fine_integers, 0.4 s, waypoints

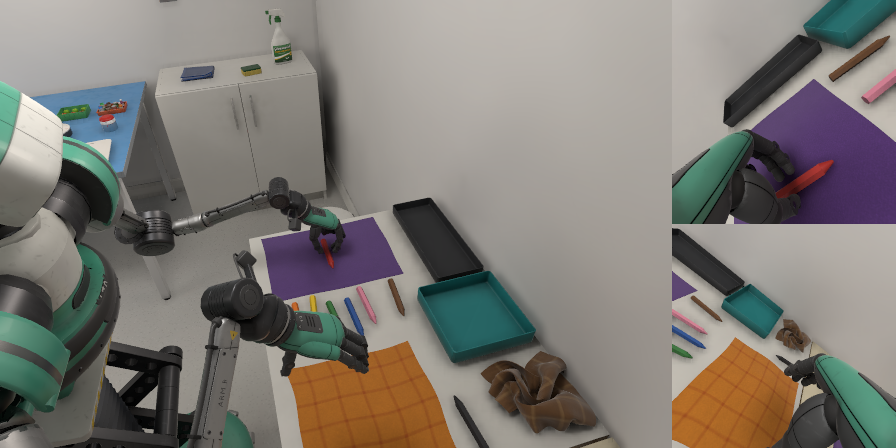R 444 -143 204, 0 0 -100, 100 0 0, 96, tips 15 -12 123, 21 106 124, 4 106 125, -13 107 122, -28 104 102. L 545 317 24, 0 1 -100, -100 0 0, 22, tips 15 -28 125, 24 -65 126, 6 -65 125, -10 -40 66, -21 -39 59. Base. Camera 403 -542 802, 15 77 -63, 97 -24 -5
44406,-14289,20379,-22214,-22208,4,9600,1492,-1201,12307,2112,10562,12425,393,10631,12533,-1256,10666,12163,-2815,10434,10224,54507,31673,2402,-22243,22134,105,2224,1538,-2803,12477,2408,-6538,12561,601,-6517,12501,-1008,-4049,6624,-2110,-3893,5932,0,0,0

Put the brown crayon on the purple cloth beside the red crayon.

44382,-14289,20423,-22217,-22211,-8,9600,1492,-1200,12307,2112,10562,12425,393,10631,12533,-1256,10666,12164,-2815,10434,10224,54553,31637,4568,-22352,22058,123,2252,1539,-2734,12474,2408,-6542,12559,598,-6555,12501,-1012,-4044,6626,-2097,-3948,5973,0,0,0
